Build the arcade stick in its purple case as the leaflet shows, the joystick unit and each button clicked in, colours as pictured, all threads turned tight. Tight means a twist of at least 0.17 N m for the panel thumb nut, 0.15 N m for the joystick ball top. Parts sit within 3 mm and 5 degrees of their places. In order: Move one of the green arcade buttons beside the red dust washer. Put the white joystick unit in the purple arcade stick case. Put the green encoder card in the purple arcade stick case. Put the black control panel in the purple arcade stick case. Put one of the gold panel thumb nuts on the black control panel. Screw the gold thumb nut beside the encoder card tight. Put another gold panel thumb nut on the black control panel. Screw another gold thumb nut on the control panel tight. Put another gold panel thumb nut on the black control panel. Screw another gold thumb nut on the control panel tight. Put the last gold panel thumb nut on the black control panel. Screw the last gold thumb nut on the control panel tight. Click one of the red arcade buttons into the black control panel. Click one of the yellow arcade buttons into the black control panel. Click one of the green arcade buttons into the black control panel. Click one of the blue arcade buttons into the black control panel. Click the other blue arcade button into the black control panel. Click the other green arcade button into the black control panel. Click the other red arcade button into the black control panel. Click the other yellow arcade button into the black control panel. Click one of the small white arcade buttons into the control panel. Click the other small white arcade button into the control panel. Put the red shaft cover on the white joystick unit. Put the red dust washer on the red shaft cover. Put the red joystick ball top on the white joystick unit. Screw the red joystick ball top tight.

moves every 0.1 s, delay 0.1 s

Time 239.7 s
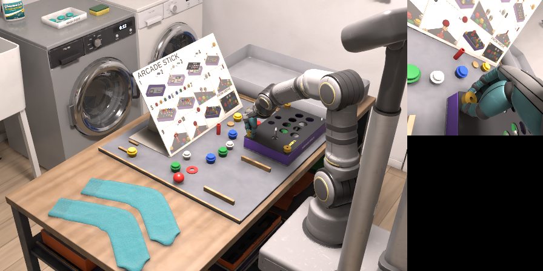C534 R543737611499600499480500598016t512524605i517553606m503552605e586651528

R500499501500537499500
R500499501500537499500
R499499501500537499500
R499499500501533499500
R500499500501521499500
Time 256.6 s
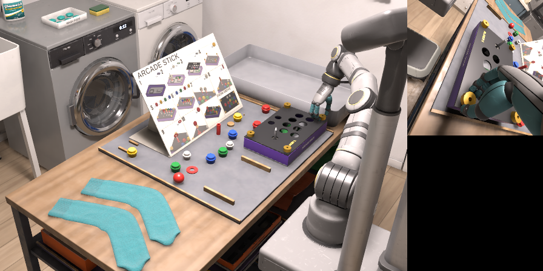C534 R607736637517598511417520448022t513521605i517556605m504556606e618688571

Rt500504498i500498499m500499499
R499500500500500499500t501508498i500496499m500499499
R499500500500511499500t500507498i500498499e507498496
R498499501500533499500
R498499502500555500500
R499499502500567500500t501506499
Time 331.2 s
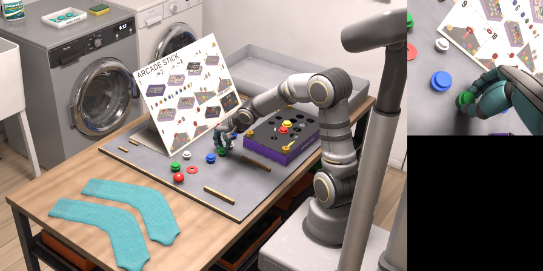C534 R520746600500600500438500578022t513522605i518557606m503556605e582654535

Rt500507499i499497499m500497500
Rt501512497i499496498m500496499
Rt501510498i499498499m500497500
Rt501509498i500496499
R500500501t501509498i500494499m500498500
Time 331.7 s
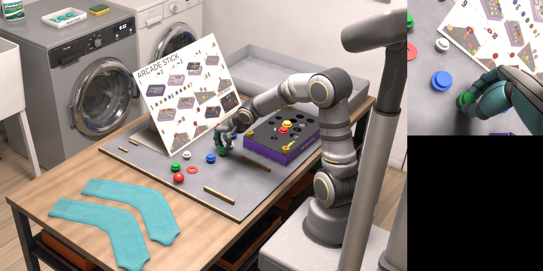C534 R520746600500600500438500578019t513523604i518556606m503555605e582654535

Rt501510498i500493498m500497499
Rt501512497i500492498m500496499
Rt501510498i500493498m500497499
R500498501
R501483502t501510497
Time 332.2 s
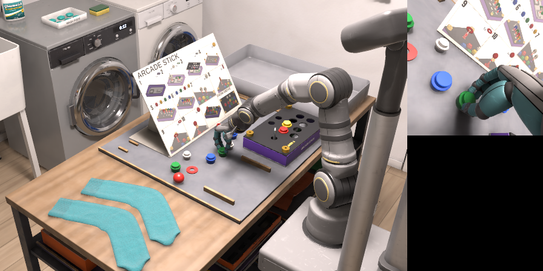C534 R520746600500600500438500578019t513523605i518555605m503554605e582654535

R504465503i499494498
R514451509
R525449515
R539458523500499500500
R548469529
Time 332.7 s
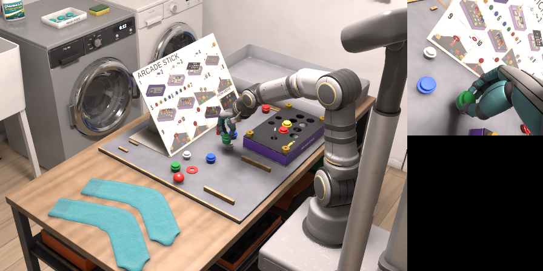C534 R527728605500600500438500578019t513524604i518555605m503554605e587651527

R555480533
R558488535500499500500t501511497i500492498m501496498
R559493535t501513497
R559497535t501514496i499491497
R559500535500499499500
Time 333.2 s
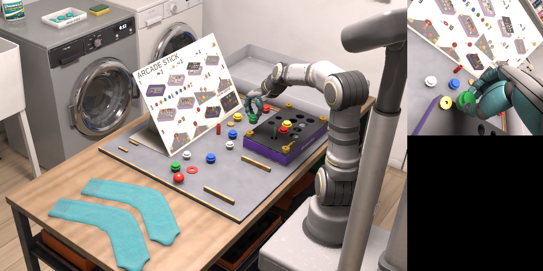C534 R550722618499600500437500578018t513524604i518555605m504554605e591651529

R559502535m500495498
R558507535500499500500
R556511533e518511531
R544521527e518511528
R530526518
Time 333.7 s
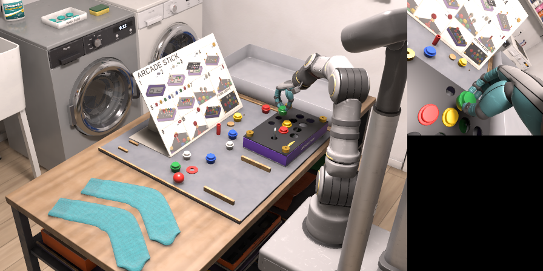C534 R575725633499600500436500577018t513524604i518555605m504554605e597655542

R514522509
hold
Rt501509498i500494499m500497499
hold
hold
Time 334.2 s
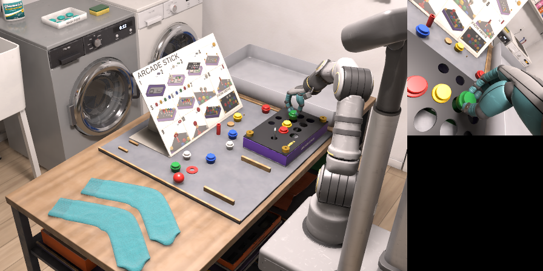C534 R581731637499600500436500577019t513524604i518555605m503554605e599657545

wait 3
R499500500
hold
hold
R500503500
R500507500
R500510499
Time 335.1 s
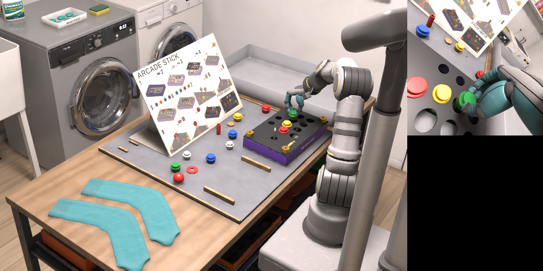C534 R581732637500600500436500577019t513524605i518555605m503554605e599657546

R500511500
R500513500
R500515500
R499516500
R499515500
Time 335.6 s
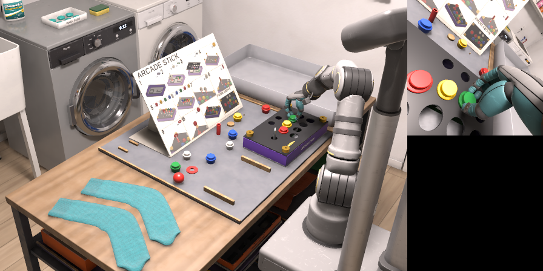C534 R581737637499600501436499577019t513523605i518555605m503554604e600658547

R499516500t501512497i500493498
R499513500t501514497i499492498m500497500
R499505500t501515496i499492498m500497500
R499497500
R500495500
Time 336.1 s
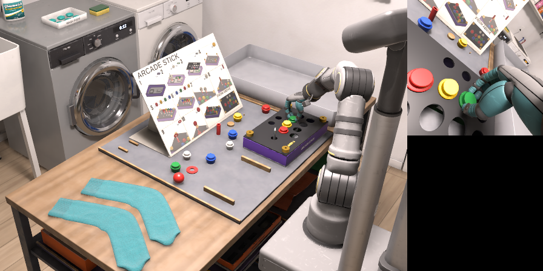C534 R581737637499600501436499577019t512523605i518554605m503553604e600658547

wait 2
R499497500
hold
Rt501511497i500493498
Rt500504499i500498499m500499499
Rt500499500i500501500m500501500
Rt500499500i500502500m500502500
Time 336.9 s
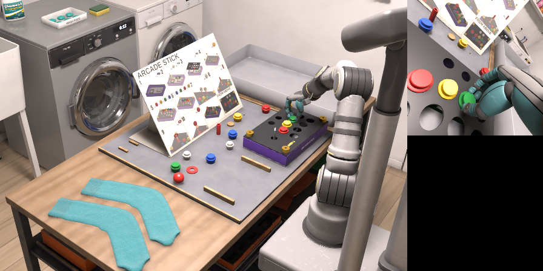C534 R581736636499600500436500577020t512523605i518555605m503554605e600658547

Rt500498500i500502500m500502500
Rt500498500i500503500m500503500
Rt500495500i500505500m500505500
Rm500505500
hold
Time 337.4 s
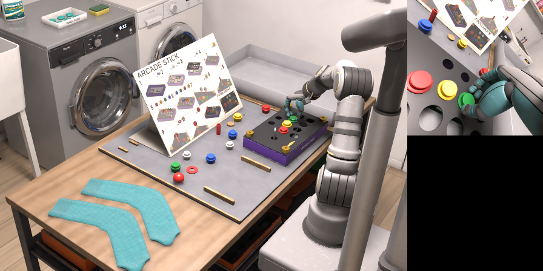C534 R581736636500600500436500577027t512519605i518559605m503559605e600657547

hold
hold
hold
R493489499
R484479498500501500500t501498500i500502500m501502500
R466477495500502500500t501497500i500503500m501503500
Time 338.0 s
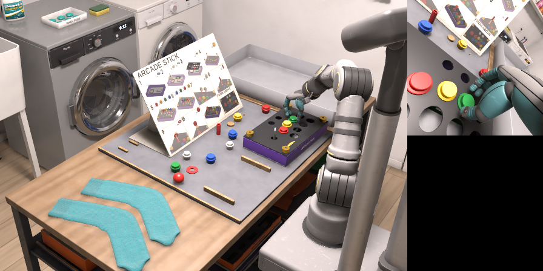C534 R579733636499600500436500577032t512517605i518562605m503562605e598657545

R451486491500503500500
R440495489
R437500489500503500500
R437502489
R437504489500503500500
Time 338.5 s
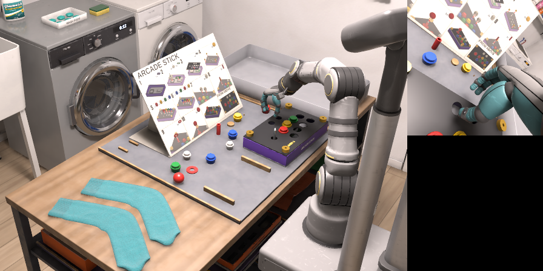C534 R555730632500600500440500580037t513515605i518564605m504564605e591655542

R437507489500503500500
R439510489500503500500
R449511491
R462510493500502500500
R479507497
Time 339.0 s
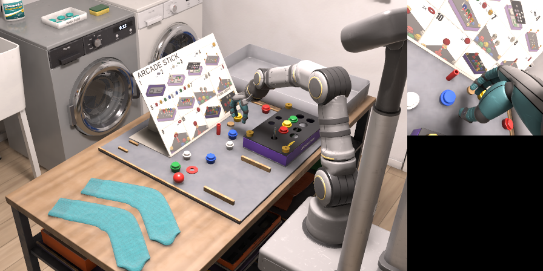C534 R530734627500600500443500582037t513514605i518564605m504564605e582657544

hold
R498501500
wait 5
R501500501
hold
hold
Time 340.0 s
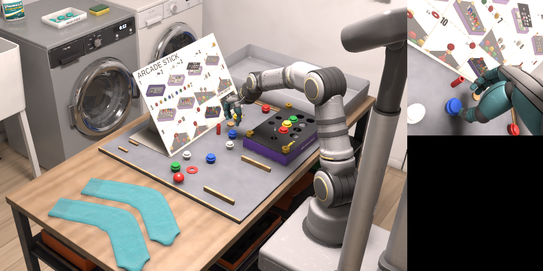C534 R528735627500600500443500582037t513514605i518564605m504564605e581657544

hold
R500504500
R500509500
R500516500
R499520501
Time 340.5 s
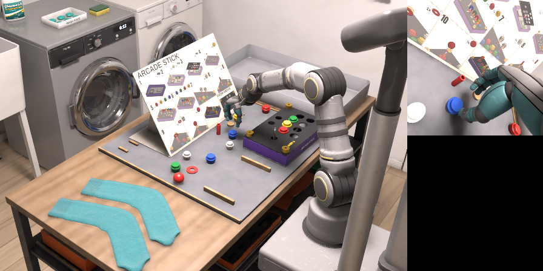C534 R529738627500600500443500582037t513514605i518564605m504564605e581658545

R499521501
R500518500
R500514500
R500511500
R500508500
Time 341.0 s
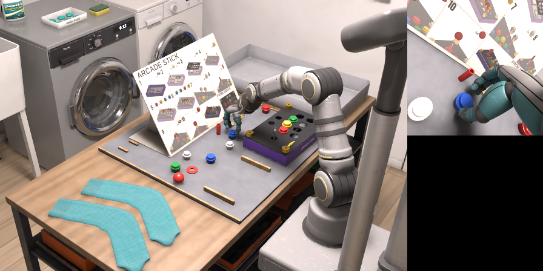C534 R529745627500600500443500582037t513514605i518564605m504564605e580659548

hold
R500501500
Rt500504500i500497500m500497500
Rt500506500i500495500m500495500
Ri500495500
Rt500505500i500495500m500495500
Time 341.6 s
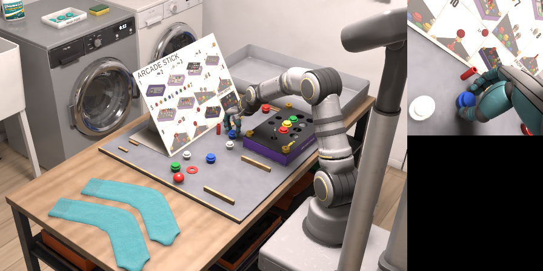C534 R528746627500600500443500582030t513518605i518561605m504561605e579660549

Rt500505500i500495500m500495500
Rt500505500i500495500m500495500
Rt499505500i500495500m500495500
Rt500501500i500499500m500499500
Rt500506498i500496499m500498499
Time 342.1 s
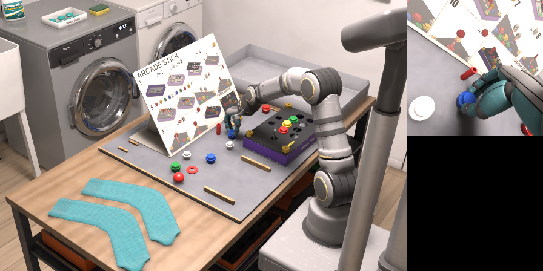C534 R528746627500600500443500582022t513522605i518555606m504556606e579660549

Rt501512496i500494498m500497498
Rt501515495i500491497m500495498
hold
Rt501511497
Rt501508498i499493498m500497499
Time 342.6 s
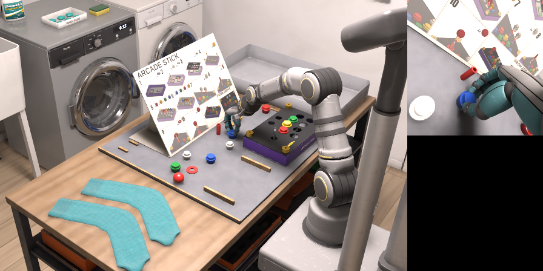C534 R528746627500600500443500582018t513524604i518555605m504555605e579660549

hold
hold
R501484501
R503468501
R511453504
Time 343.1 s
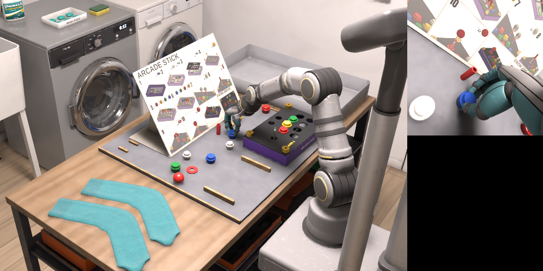C534 R529744627500600500443500582019t513524604i518555605m504555605e580658547

R521451506500499500500
R535457510
R546467513
R554479516500499500500
R558487517
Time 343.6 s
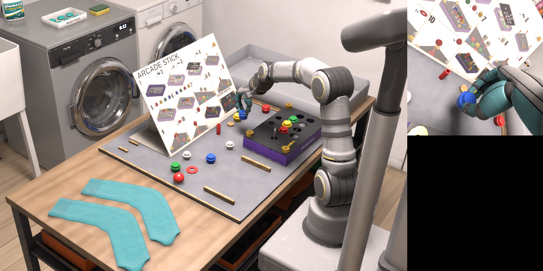C534 R544724631500600500442500582019t513524604i518555605m504555605e587655541

R560493517
R560496517
R560499517
R559502517500499500500
R559506517t502509498
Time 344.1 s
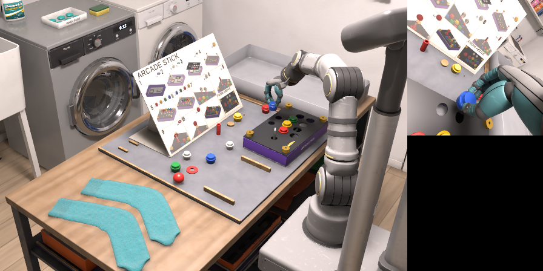C534 R568723638500600500442500581019t513524604i518555605m504555605e594656544

R556511516t502511498i499492498
R543520512t502510498i499493498
R528525508t502511497i499492498
R513520504t502513496i500491497m500497499
Rt501509498i500493498m500498500
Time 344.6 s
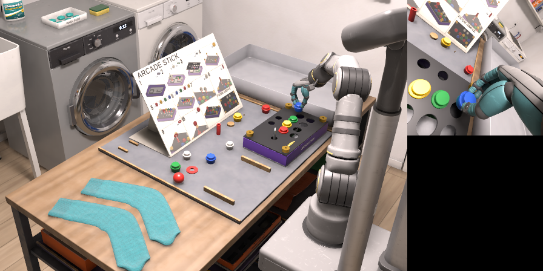C534 R588731644499600500441500581018t514524604i517555605m504555605e600660550

hold
R499500500
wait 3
R499500500
R498500500
hold
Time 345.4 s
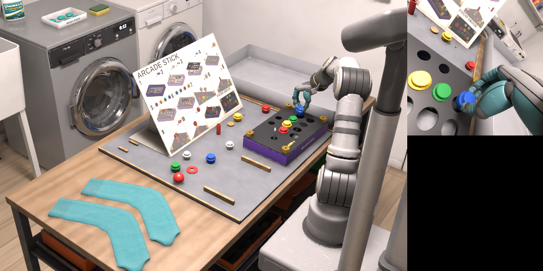C534 R588731644500600500441500581019t514524605i518555605m504555605e600660550

hold
hold
R501503500
R501507500
R501511500
R500512500
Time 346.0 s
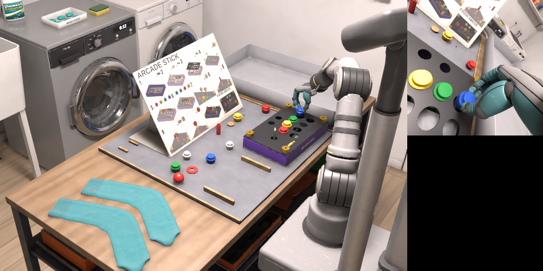C534 R589734644500600500441500581019t514524605i518555605m504555605e600660551

R500513500
R500514500
R499516500
R500516500
R500516500t499511497i499492498
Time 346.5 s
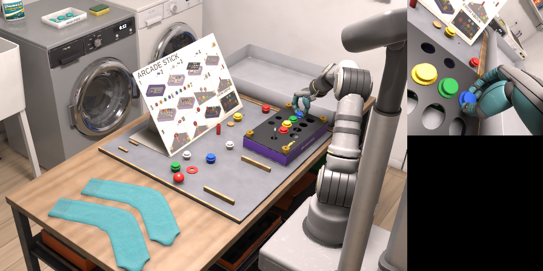C534 R589737644500600502441498581019t514523605i518555605m504554604e601661552

R500514500t500513496i500492498m500497499
R500506500t500515496i500491498
R500497500
R500496500t500514496
hold
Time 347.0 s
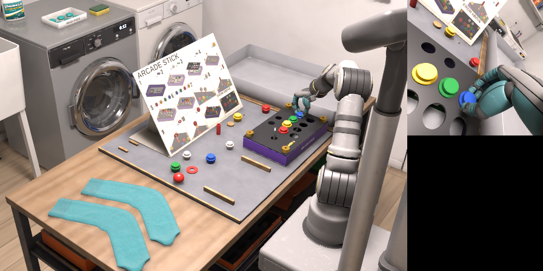C534 R589737643500600500441500581018t514524604i518555605m503554604e601661552

R500497501
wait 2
Rt500510497i499493498
Rt500503499i500498499m500499500
Rt500499500i500501500m500501500
Rt500499500i500501500m500502500
Rt500499500i500502500m500503500
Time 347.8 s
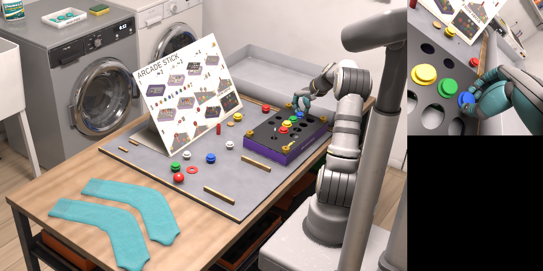C534 R589736644500600500441500581021t514522605i518556606m503555604e601661552

Rt500498500i500503500m500503500
Rt500495500i500505500m500505500
Rt499496500
Rm500503501
Ri499501500
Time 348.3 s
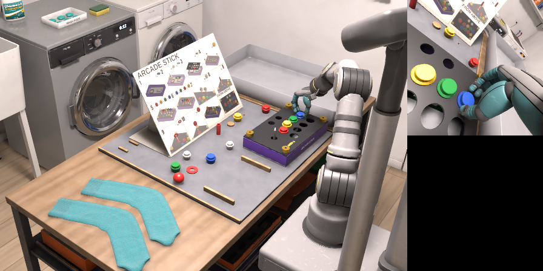C534 R589736644500600500441500581031t513518605i518561606m503561605e601661552

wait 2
R494488497
R488477492t499498500i500502500m500502500
R473475483500501500500t499497500i500503500m500503500
R461483474500502500500
R451491468t500498500
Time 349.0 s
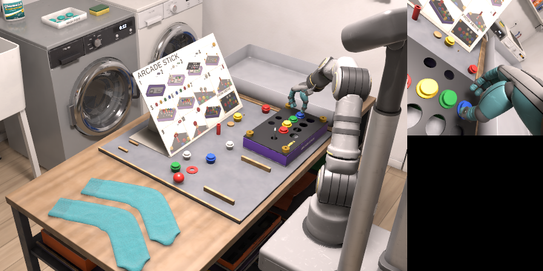C534 R581729639500600500442500581036t513515605i518564606m503563606e597657545

R448495466500502500500
R448497466
R448499467499502500500
R449500467499502500500
R448501467
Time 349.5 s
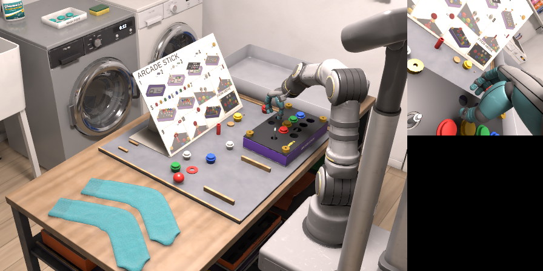C534 R558728624500600500444500583037t513515605i518564606m503564606e591652533

R448501466500502500500
R449502466
R449503466500502500500
R449505467
R448505467500502501500
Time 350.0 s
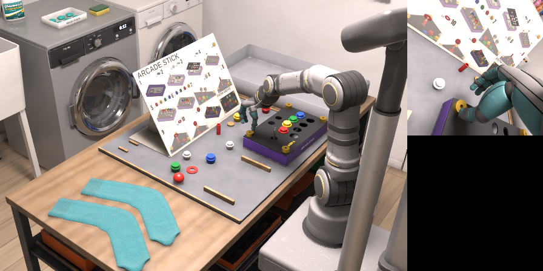C534 R536729608500600500446500584037t513515605i518564606m503564606e588651526

R449507467
R449509467500502501500
R451511468500502500500
R458511473500502500500
R468509480499502500500
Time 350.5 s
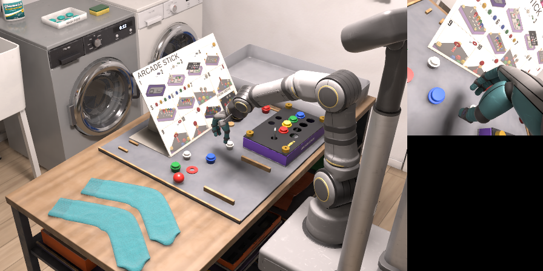C534 R513734593500600501449500586037t513515605i518564606m503564606e584651527

R482506490
R492503496
hold
hold
hold
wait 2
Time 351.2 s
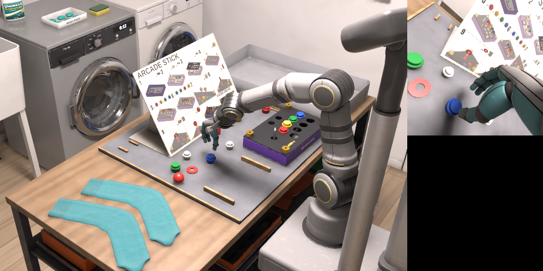C534 R509735591500600500449500586037t513515605i518564606m503564606e582652529

R501500501
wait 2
R501504501
R501509501
R501516501
R500521501
R500521501
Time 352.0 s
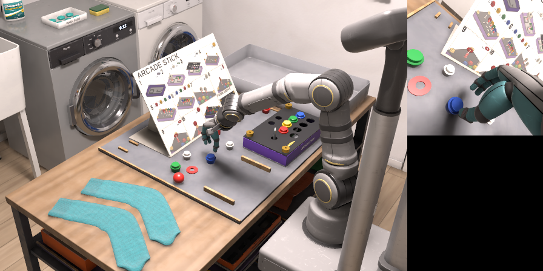C534 R510740591500600500449500586037t513515605i518564606m503564606e580653531

R500518501e496503510
R500514500
R500511500
R500507500
hold
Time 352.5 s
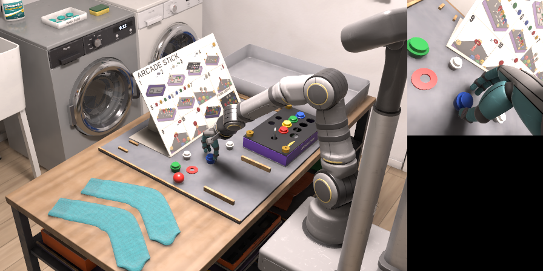C534 R510746591500600500449500586037t513515605i518564606m503564606e578654534

hold
R500500501t500504500i500496500m500497500
Rt500506500i500494500m500494500
hold
Rt500505500i500494500m500494500
